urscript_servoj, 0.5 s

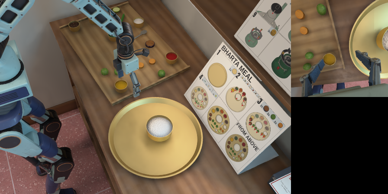R joints 26 37 8 107 -8 36 -22, 479 -163 84, 1 0 -100, 15 -99 0, 118. Torso joints 407. Base. Camera 181 -1020 1151, 25 56 -79, 91 -41 -1
servoj([0.4610, 0.6513, 0.1389, 1.8725, -0.1385, 0.6224, -0.3877])
rq_move(37)
set_torso([0.407])
set_base([0.000, 0.000, 0.0000])

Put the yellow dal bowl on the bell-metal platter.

servoj([0.3811, 0.6232, 0.1467, 1.9567, -0.1376, 0.5737, -0.3205])
set_base([0.000, 0.000, 0.0003])
